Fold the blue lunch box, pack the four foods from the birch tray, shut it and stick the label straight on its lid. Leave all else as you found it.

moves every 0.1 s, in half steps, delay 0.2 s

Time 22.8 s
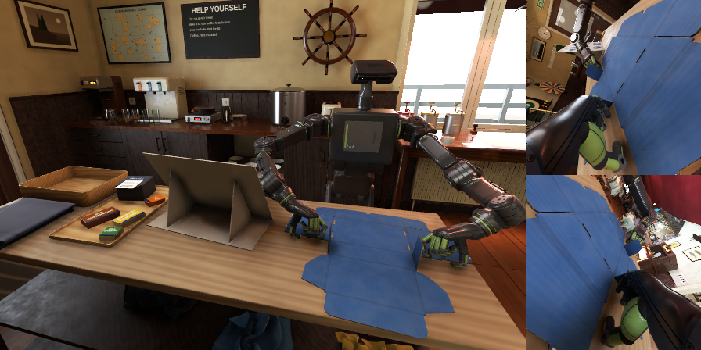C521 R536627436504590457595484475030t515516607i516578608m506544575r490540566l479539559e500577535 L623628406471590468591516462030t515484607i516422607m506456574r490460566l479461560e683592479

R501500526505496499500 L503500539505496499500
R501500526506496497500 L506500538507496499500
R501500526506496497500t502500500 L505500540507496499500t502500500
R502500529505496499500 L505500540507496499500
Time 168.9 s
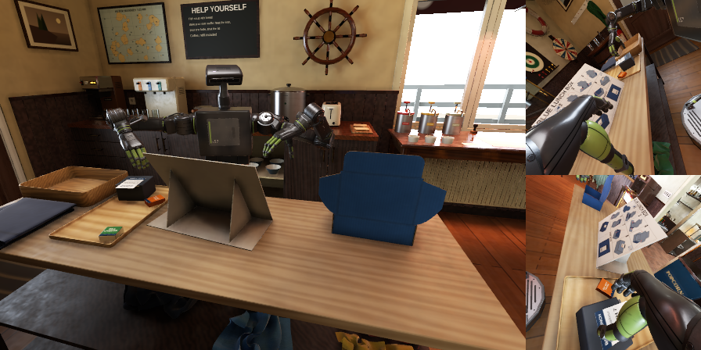C521 R367590527507600506569500427070t515504625i521589626m505590625r487590621l473590609e315561605 L516581518480598494595520522096t515512623i521394624m504393625r487393621l472396602e577580578

hold
hold
hold
hold
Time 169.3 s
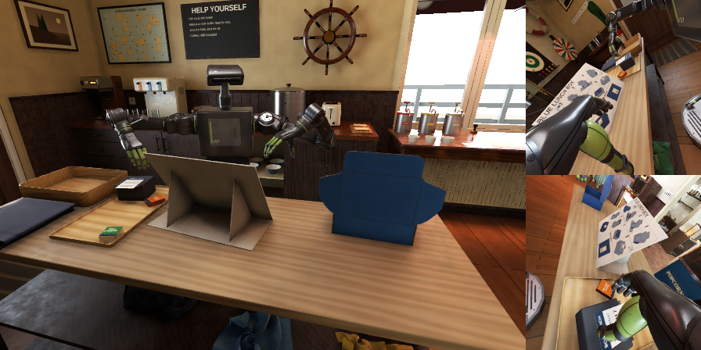C521 R367590526507600506569500427070t515504625i521589626m505590625r487590621l473590609e315561605 L516581518480598495595520522096t515512623i521394624m504393625r487393621l472396602e577580578

hold
R491498460500514500500
R482500418500526500500
R481502408500530500500
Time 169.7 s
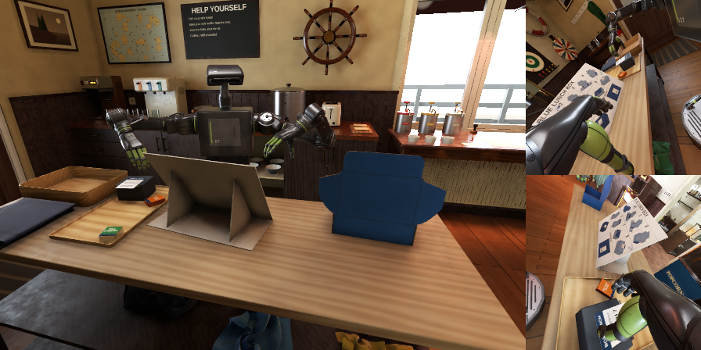C521 R367590526506600506568500426070t515504625i521589626m505590625r487590621l473590609e315562603 L516581518480598495595520522096t515512623i521394624m504393625r487393621l472396602e577580578

R481504416499532502500
R482504430499534502500
R484504440497536501500
R483504444497536501500
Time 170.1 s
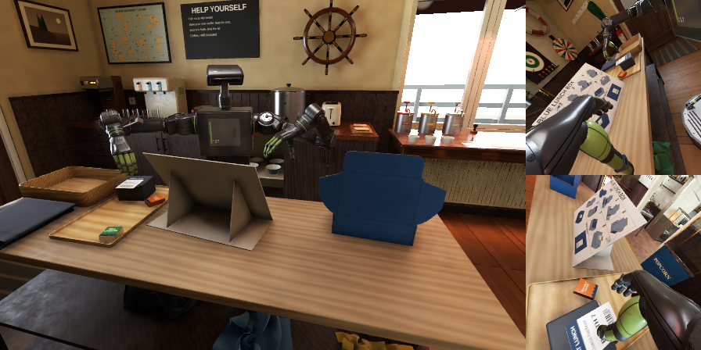C521 R362591505508600505546501411070t515504625i521589626m505590625r487590621l473590609e317564590 L516581517480598495595520522096t515512623i521394624m504393625r487393621l472396602e577580578

R485506445500536500500
R486506444500534500500
R484506443499534502500
R484508440497532501500e515496458
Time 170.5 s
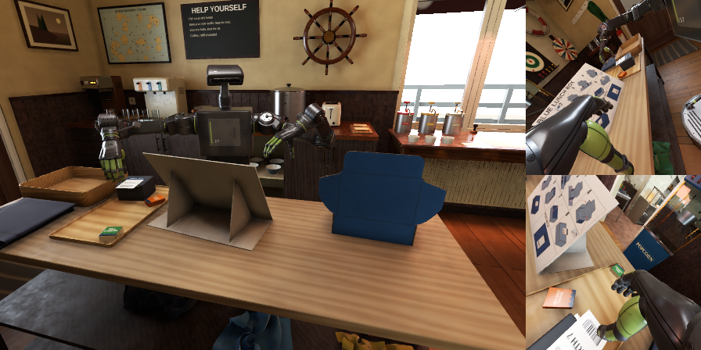C521 R359592494509600503524501403070t515504625i521589626m505590625r487590621l473590609e320565582 L516581518480598495595520522096t515512623i521394624m504393625r487393621l472396602e577580578

R484512436497526501500e521496452
R484518424499514502500
R485526413
R484530408
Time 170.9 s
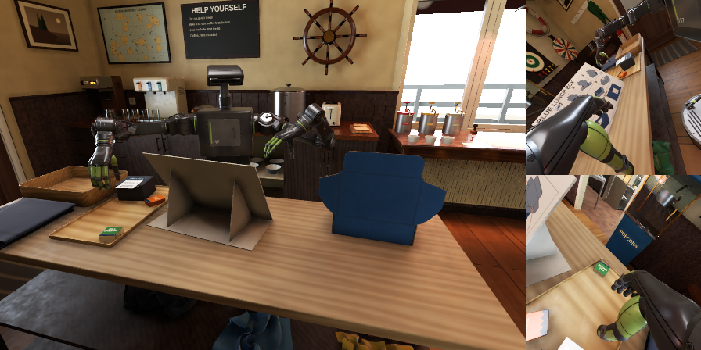C521 R355595477509600501502500400070t515504625i521589626m505590625r487590621l473590609e324566571 L516581518480598495595520522096t515512623i521394624m504393625r487393621l472396602e577580578

R487530410
R508530417497500501500
R535528426
R558528431
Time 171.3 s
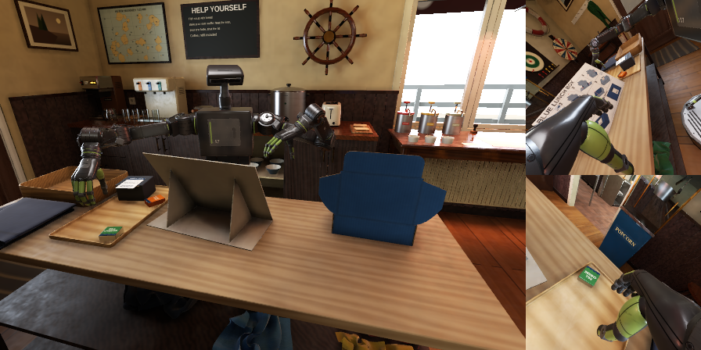C521 R353601460509600501502501400070t515504625i521589626m505590625r487590621l473590609e335568556 L516581517480598495595520522096t515512623i521394624m504393625r487393621l472396602e577580578

R565526443
R544516467
R515504490
hold
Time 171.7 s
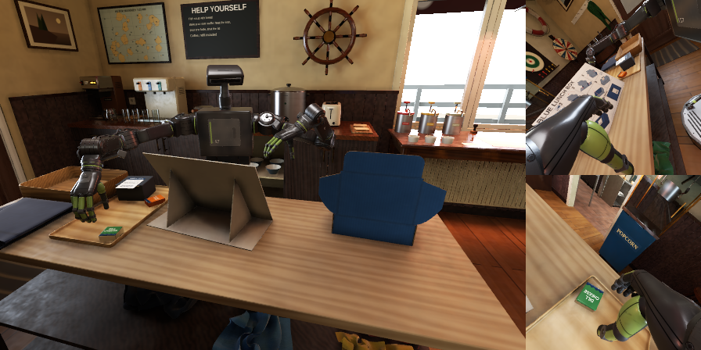C521 R365608446508600501502501400070t515504625i521589626m505590625r487590621l473590609e347570544 L516581517480598495595520522096t515512623i521394624m504393625r487393621l472396602e577580578

hold
hold
hold
hold
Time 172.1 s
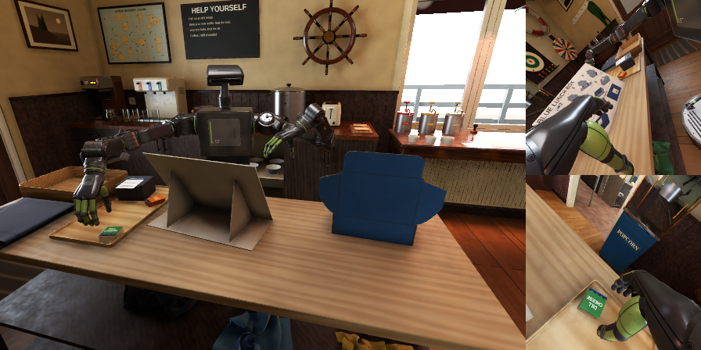C521 R365608445508600500502500400070t515504625i521589626m505590625r487590621l473590609e347570544 L516581518480598495595520522096t515512623i521394624m504393625r487393621l472396602e577580578

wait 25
R524530495500502500500
R544560491
R533566494500502500500e517522491
R510552499
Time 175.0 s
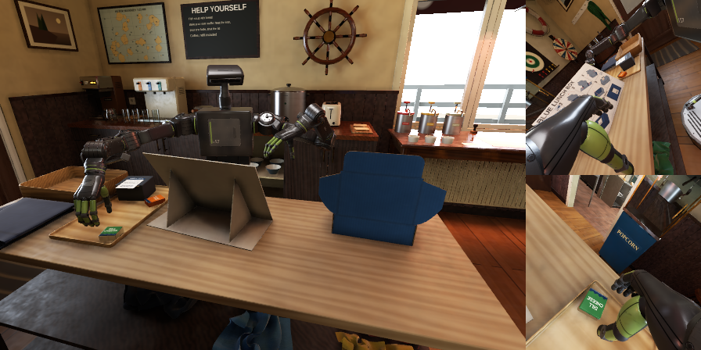C521 R370615444508600500501500400070t515504625i521589626m505590625r487590621l473590609e350573543 L516581518480598495595520522096t515512623i521394624m504393625r487393621l472396602e577580578

R498528503
hold
hold
hold
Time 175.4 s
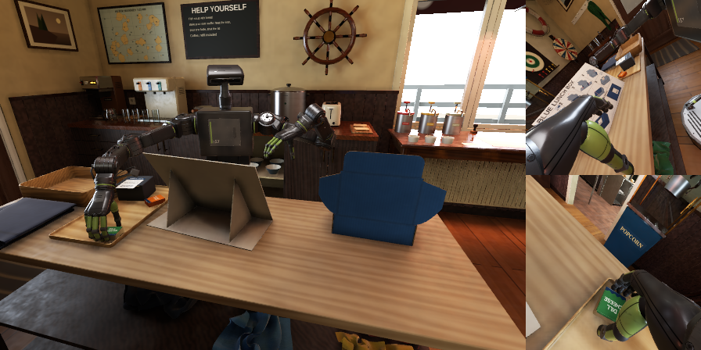C521 R371622444508600500500500400070t515504625i521589626m505590625r487590621l473590609e350575543 L516581518480598495595520522096t515512623i521394624m504393625r487393621l472396602e577580578

hold
Rt500504500i500497500m499495500r500495500l500496500
Rl500496500
Rt500504500m500495500r500495500l500497500
Rt500504500i501497500m500495500r500495500l499501499
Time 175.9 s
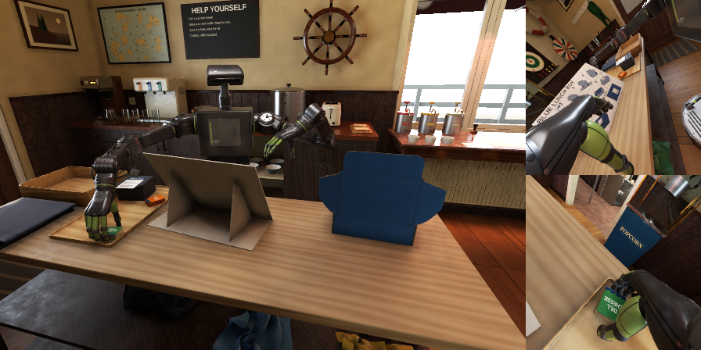C521 R371622444508600500500500400065t515507625i520587626m504586625r487587621l473585610e350575543 L516581518480598495595520522096t515512623i521394624m504393625r487393621l472396602e577580578

Rt500504500i501496500m500495500r500495500l499503498
Rt500504500m500495500r500495500l499506498
Rt499504500i500496500m500495500r500495500l499508498
Rt499504500i500495500m500495500r500495500
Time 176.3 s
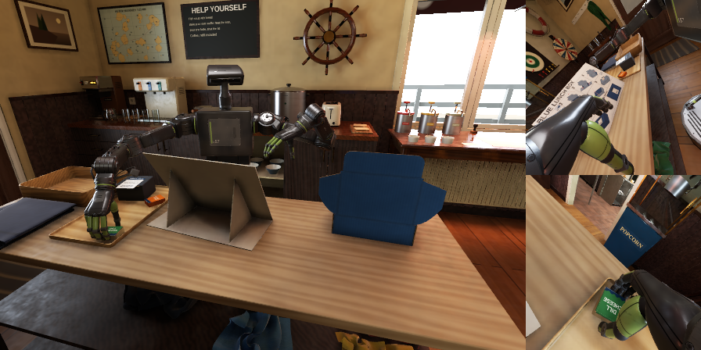C521 R371622444508600500500500400057t516510625i521584626m504582625r487582621l474582611e350575543 L516581518480598495595520522096t515512623i521394624m504393625r487393621l472396602e577580578

Rt500499500m500501500r500495500
Ri500495500m500501500r500501500
Rt500502500i500499500m500499500r501500500
Rt500509499i500498499m500497499
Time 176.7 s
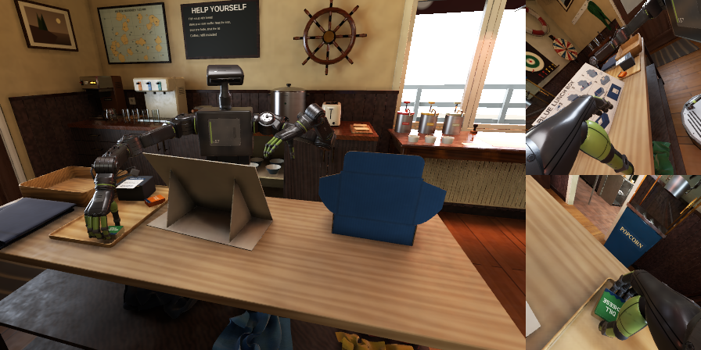C521 R371622444508600500500500400055t516510625i521579626m504580625r487577622l472590609e350575543 L516581518480598495595520522096t515512623i521394624m504393625r487393621l472396602e577580578

Rt500514499i499496499m500496499r500499500
Ri499495499
Rt500512499i500493500m500496500r499498500
Rm500495500
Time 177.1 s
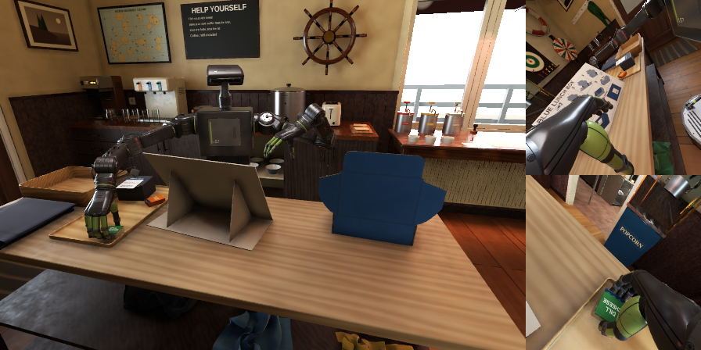C521 R371622444508600500500500400052t516512624i521579625m504579625r488579622l472590609e350575543 L516581518480598495595520522096t515512623i521394624m504393625r487393621l472396602e577580578

Rr500498500
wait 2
R496470502
R488440505
R465424517
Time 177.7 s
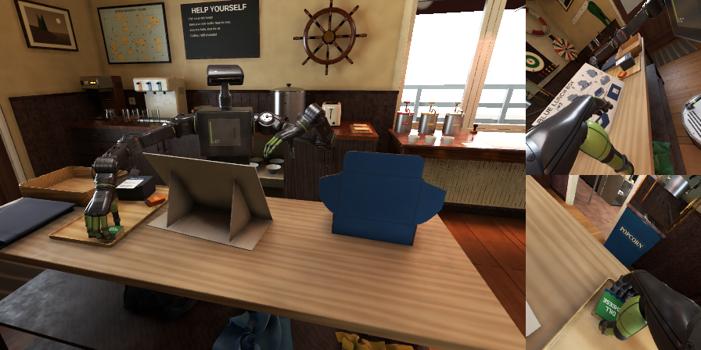C521 R371621444508600500500500400052t516512624i521579626m504578626r487578622l472590609e350574543 L516581518480598495595520522096t515512623i521394624m504393625r487393621l472396602e577580578

R442430534
R426444550
R427458564t499512499r500498499
R450466580
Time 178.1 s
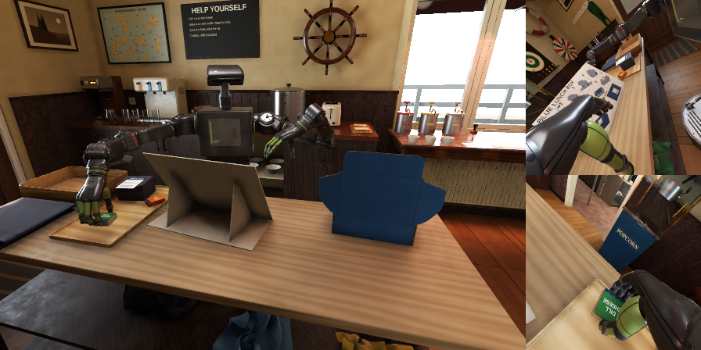C521 R362607448508600500501500400052t516512624i521579626m504578626r487578622l472590609e342569549 L516581518480598495595520522096t515512623i521394624m504393625r487393621l472396602e577580578

R479466589e437488574
R503466596
R514464600
R520468599503494499500
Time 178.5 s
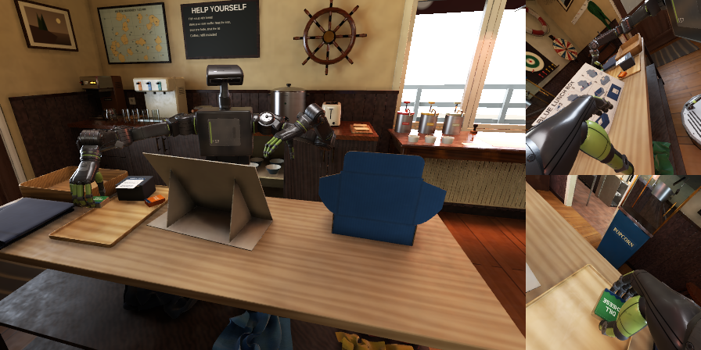C521 R353599468508600499500499400052t515512624i521579626m504578626r487578621l472590609e328567565 L516581518480598495595520522096t515512623i521394624m504393625r487393621l472396602e577580578

R520472590503488499500
R520480578501478498500
R520486566501468498500
R518490561503462499500
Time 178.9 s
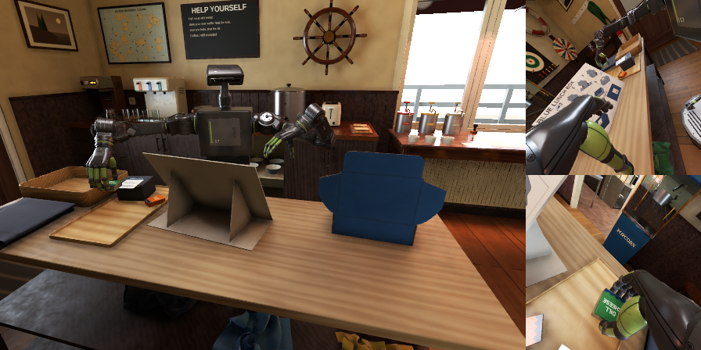C521 R357593486508600500507499400052t515512624i521579626m504578626r487578621l472590609e321565579 L516581518480598495595520522096t515512623i521394624m504393625r487393621l472396602e577580578

R518490561503462499500
R518490561501462498500
R520488562501462498500
R523490561500462500500
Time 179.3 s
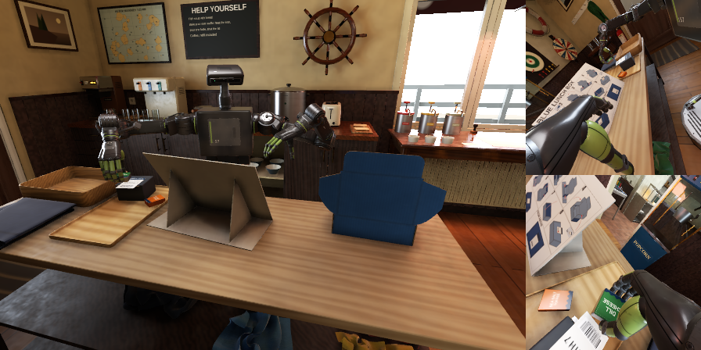C521 R361591501508600503537500407052t515512624i521579626m504578626r487578621l472590609e318565588 L516581518480598495595520522096t515512623i521394624m504393625r487393621l472396602e577580578

R529492562500462500500
R541494561503462499500
R550496558503464499500
R555498557500464500500
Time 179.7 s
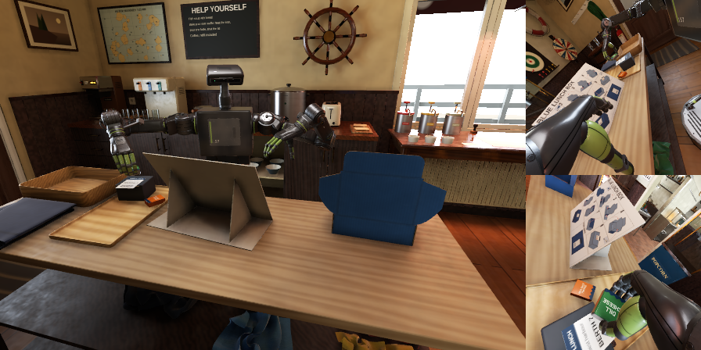C521 R368590514506600505562500421052t515512624i521579626m504578626r487578621l472590609e316564594 L516581518480598495595520522096t515512623i521394624m504393625r487393621l472396602e577580578

R555498557500464500500
R559498550501466498500
R567498536501470498500t498512499i499494499m501496499r501499500
R582498505501478498500e514504435
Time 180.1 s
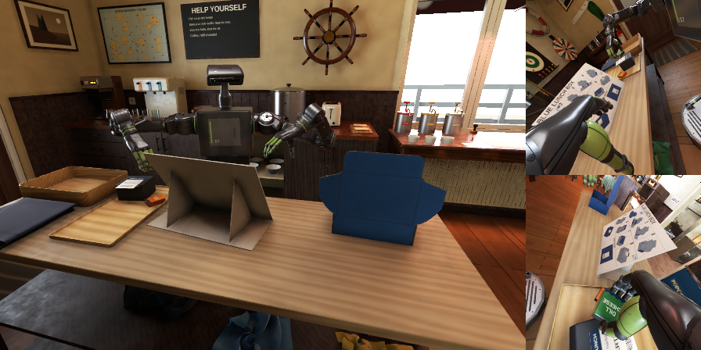C521 R378590525505600506578500438052t515512624i521579626m504578626r487578621l472590609e316563595 L516581518480598495595520522096t515512623i521394624m504393625r487393621l472396602e577580578

R594498476500486500500e528506403
R601498461500490500500e539506391
R602500462501492498500e546508395
R601498463501492498500e555500400
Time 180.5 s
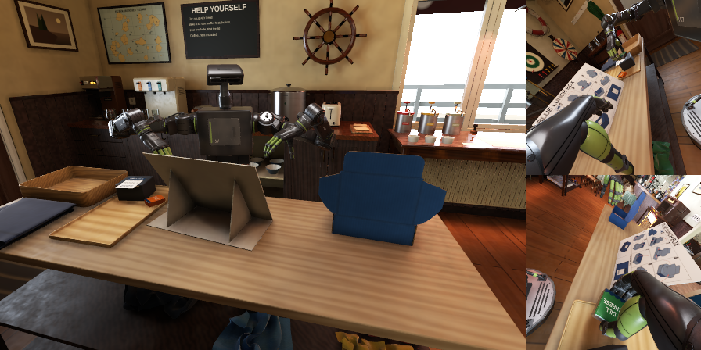C521 R399590523504600508587500451052t514512624i521578626m504578626r488579621l472590609e322565577 L516581518480598495595520522096t515512623i521394624m504393625r487393621l472396602e577580578

R600498465498492499500t501512499m500496499
R600496465498492499500
R600500465498492499500
R599498464498490499500
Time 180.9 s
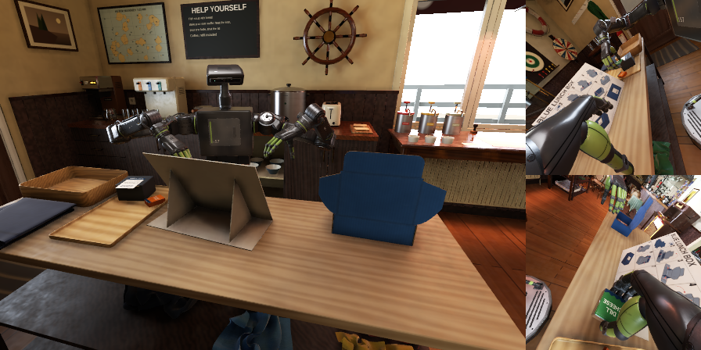C521 R422590514504600508590500457052t514512624i521578626m504578625r488579621l472590609e335565555 L516581518480598495595520522096t515512623i521394624m504393625r487393621l472396602e577580578

R599496464498490499500
R599496464498492499500
R599498464498492499500e591488446
R599498464498492499500
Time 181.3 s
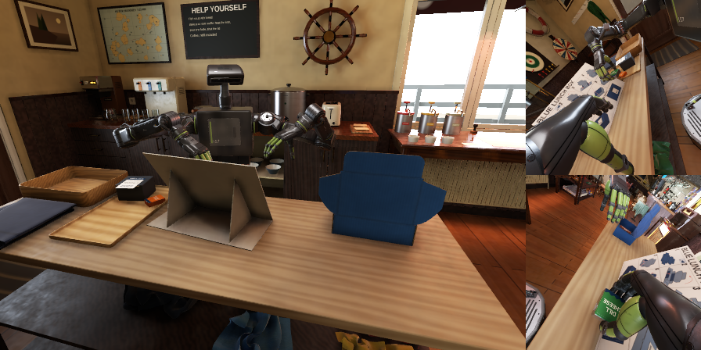C521 R441590507503600508593500463052t514512624i521578626m504578625r488579621l472590609e354565540 L516581517480598495595520522096t515512623i521394624m504393625r487393621l472396602e577580578

R591496466498492499500
R555498481
hold
Rt502512499
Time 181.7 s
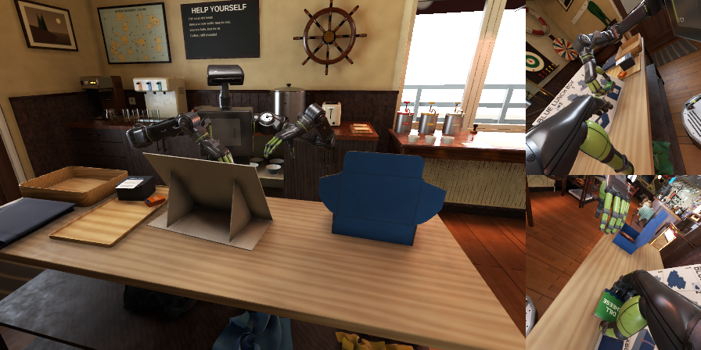C521 R462590500502600509595501469052t514512624i521578626m504578625r488579621l472590609e371563532 L516581518480598495595520522096t515512623i521394624m504393625r487393621l472396602e577580578

R495496501
hold
hold
B500501500
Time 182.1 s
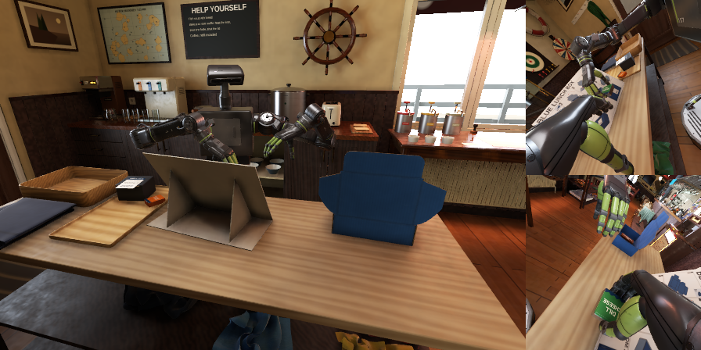C521 R462590499503600508595500468052t516512625i521579626m504578625r488578621l472590609e371563532 L516581518480598495595520522096t515512623i521394624m504393625r487393621l472396602e577580578

R498498503 B501505500
B503511500
B505518500
B507525500
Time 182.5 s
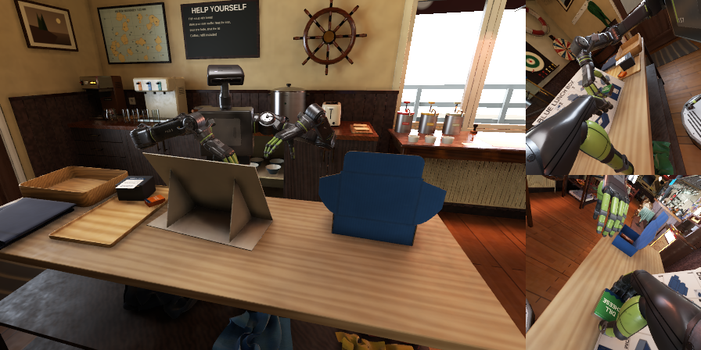C521 R463590499503600508595500468052t516512625i521579626m504578625r488578621l472590609e373563531 L517581517480598495595520522096t515512623i521394624m504393625r487393621l472396602e579580577

B508531500
Rt499512499i500494499m500496499 B509536500
B511541500
B512545500
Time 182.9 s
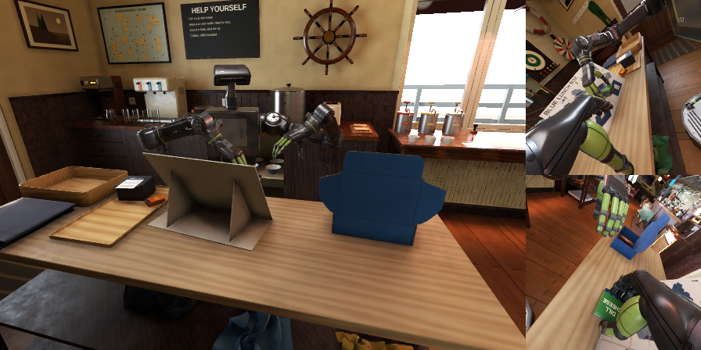C521 R477590495503600508595500468052t516512625i521579625m504578625r488578621l472590609e386563528 L531581513480598495595520522096t515512623i521394624m504393625r487393621l472396602e592580574

B513550500
B514554500
B515557500
B516559500
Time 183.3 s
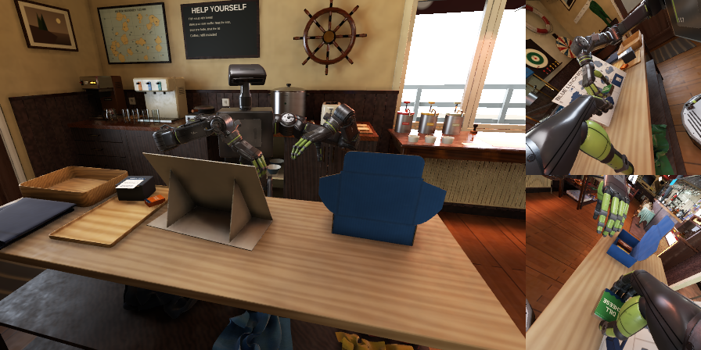C521 R495590490503600508595500468052t515512625i521578625m504578625r488578621l472590609e408563522 L549581508480598495595520522096t515512623i521394624m504393625r487393621l472396602e613580568

B516562500
B517564500
B517565500
B517565500
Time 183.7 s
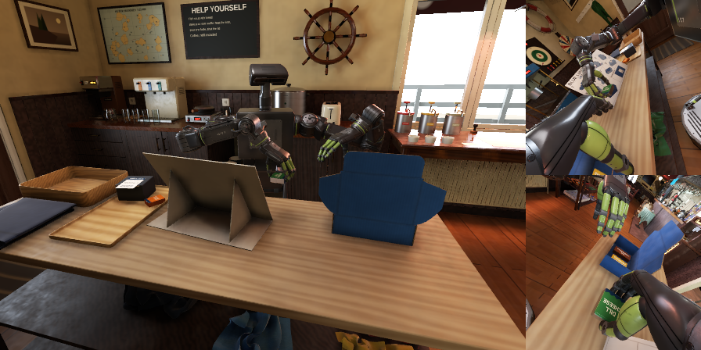C521 R525590482503600508595500468052t515512625i521578625m504578625r488578621l472590609e434563514 L579581500480598495595520522096t515512623i521394624m504393625r487393621l472396602e639580560

B517564500
B517563500
B516562500
B515559500
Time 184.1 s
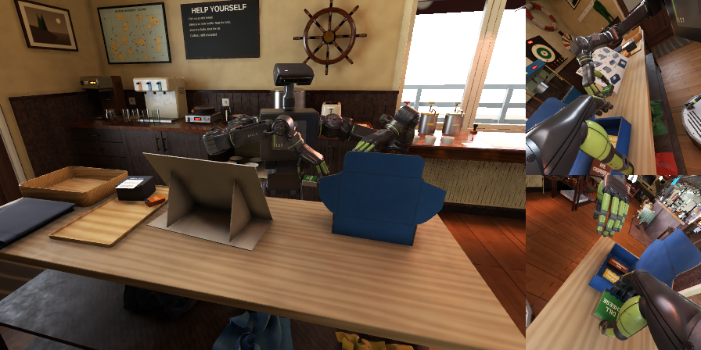C521 R550590475503600508595500468052t515512625i521578625m504578625r488578621l472590609e462563506 L604581493480598495595521522096t515512623i521394624m504393625r487393621l472396602e667580552

B515556501
B514553501
B513550500
B512545499
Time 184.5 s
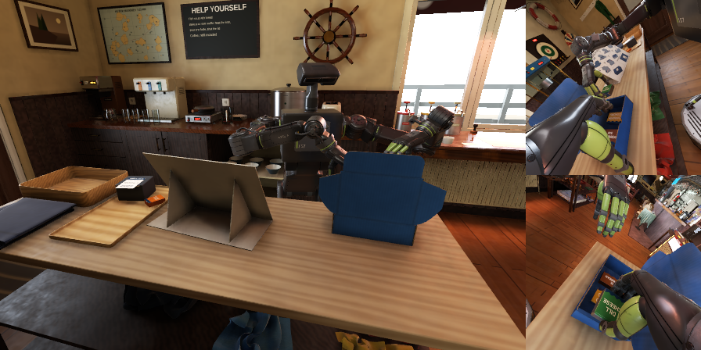C521 R575590468503600508595500469052t515512625i521578625m504578625r488578621l472590609e487563500 L629581486480598495595521523096t515512623i521394624m504393625r487393621l472396602e692580546

B511540500
B509535500
B507529500
B506523500
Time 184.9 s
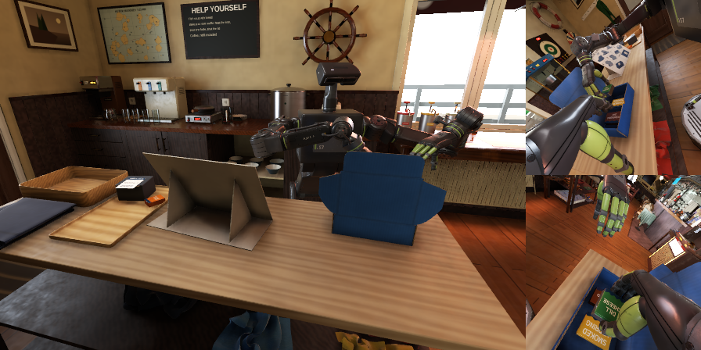C521 R596590462503600508595500468052t515512625i521578625m504578625r488578621l472590609e504563495 L650581480480598495595521523096t515512623i521394624m504393625r487393621l472396602e710580541

B505517500
B503511500
hold
hold
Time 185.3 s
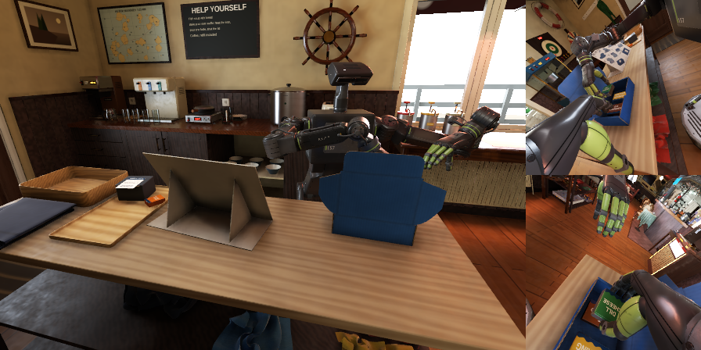C521 R603590460503600508595500468052t515512625i521578625m504578625r488578621l472590609e512563493 L657581478480598495595521522096t515512623i521394624m504393625r487393621l472396602e718580538

hold
hold
hold
hold
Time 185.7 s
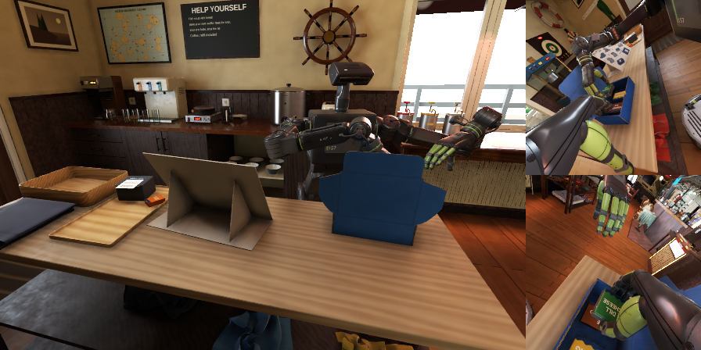C521 R603590460503600508595500468052t515512625i521578625m504578625r488578621l472590609e512563493 L657581478480598495595520522096t515512623i521394624m504393625r487393621l472396602e718580538

hold
hold
hold
hold
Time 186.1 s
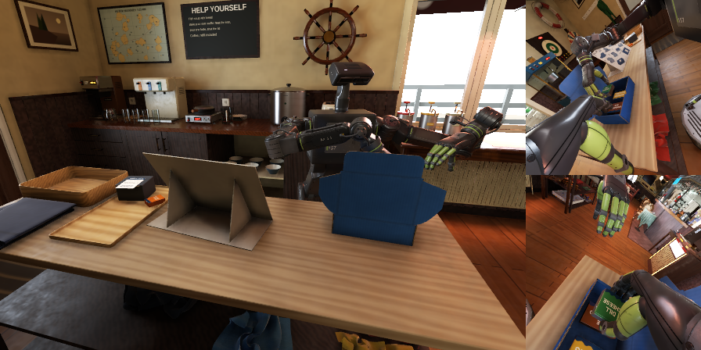C521 R604590460503600508595500468052t515512625i521578625m504578625r488578621l472590609e513563492 L658581478480598495595521523096t515512623i521394624m504393625r487393621l472396602e718580539

Rt501512499i501495500r499499500
R497520494
R494558478500498500500
R493588475
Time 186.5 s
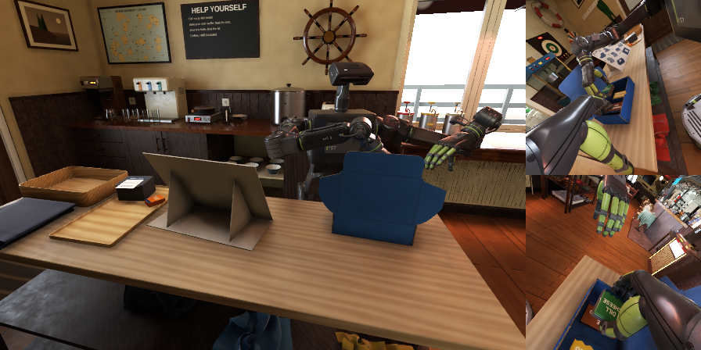C521 R604593459503600508595500469052t516512625i522579626m504578625r487578621l472590609e513564492 L658581478480598495595521522096t515512623i521394624m504393625r487393621l472396602e718580539

R496598486
R498588499
R498566503
R498536503e498514503
